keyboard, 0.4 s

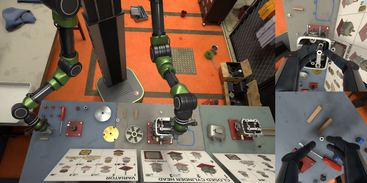R -520 1030 190, 0 100 0, -74 0 67, 25, tips 0 -22 145, 12 20 147, -12 20 147. L 222 828 153, 0 100 0, -2 0 -100, 19, tips 0 19 145, 12 -18 147, -12 -18 147. Base. Camera 1080, 4 91 41, 100 -4 0

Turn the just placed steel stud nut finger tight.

L> x12 thumb 0 -6 0 index 0 6 0 middle 0 8 1
